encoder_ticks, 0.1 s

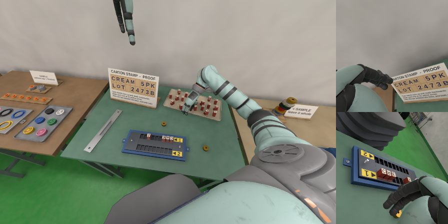R joints 32 55 -16 94 141 -122 -36, 413 -297 107, -1 2 -100, -30 95 2, 26, tips 13 20 104, 20 59 105, 6 59 105. L joints 143 31 -96 77 -101 93 -134, 462 -73 470, 0 0 -100, -100 0 0, 81, tips 13 10 103, 20 -89 104, 5 -89 105. Torso joints 297. Base. Head -23 47. Camera 103 -33 571, 58 -26 -77, -39 -92 3
2407,2675,1870,3113,3655,657,1643,26,13,20,104,20,59,105,6,59,105,3677,2404,957,2927,898,3104,521,81,13,10,103,20,-89,104,5,-89,105,297,0,0,2048,1788,2580

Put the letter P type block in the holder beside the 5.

2351,2723,1951,3056,3636,688,1628,27,13,20,104,20,59,105,6,59,105,3677,2403,956,2926,898,3104,520,81,13,10,103,20,-89,104,5,-90,105,297,0,0,2048,1788,2580
